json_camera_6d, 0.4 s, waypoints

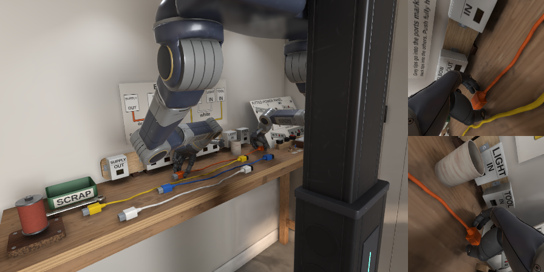R 316 64 1269, 42 78 47, -61 -14 78, 44, tips 15 17 124, 23 76 125, 6 76 125, -10 40 66, -21 39 59. L -96 155 966, -32 94 -8, 61 14 -78, 43, tips 15 -18 124, 23 -76 125, 6 -76 125, -10 -41 66, -21 -39 60. Base. Camera 1250, -6 -98 -21
{"right": {"position": [0.316, 0.064, 1.269], "rotation": [-0.677, 0.610, -0.413, -0.607, -0.144, 0.782], "gripper": 0.044, "thumb": [0.015, 0.017, 0.124], "index": [0.023, 0.076, 0.125], "middle": [0.006, 0.076, 0.125], "ring": [-0.010, 0.040, 0.066], "little": [-0.021, 0.039, 0.059]}, "left": {"position": [-0.096, 0.155, 0.966], "rotation": [0.723, 0.302, 0.621, 0.611, 0.140, -0.780], "gripper": 0.043, "thumb": [0.015, -0.018, 0.124], "index": [0.023, -0.076, 0.125], "middle": [0.006, -0.076, 0.125], "ring": [-0.010, -0.041, 0.066], "little": [-0.021, -0.039, 0.060]}, "base": [0.000, 0.000, 0.000]}

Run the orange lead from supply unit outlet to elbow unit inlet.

{"right": {"position": [0.317, 0.065, 1.270], "rotation": [-0.668, 0.615, -0.419, -0.610, -0.130, 0.781], "gripper": 0.032, "thumb": [0.015, 0.025, 0.124], "index": [0.024, 0.071, 0.125], "middle": [0.006, 0.070, 0.125], "ring": [-0.010, 0.041, 0.066], "little": [-0.021, 0.039, 0.059]}, "left": {"position": [-0.095, 0.156, 0.966], "rotation": [0.724, 0.303, 0.620, 0.611, 0.135, -0.780], "gripper": 0.033, "thumb": [0.015, -0.024, 0.124], "index": [0.024, -0.072, 0.125], "middle": [0.006, -0.069, 0.125], "ring": [-0.010, -0.041, 0.066], "little": [-0.021, -0.039, 0.060]}, "base": [0.000, 0.000, 0.000]}
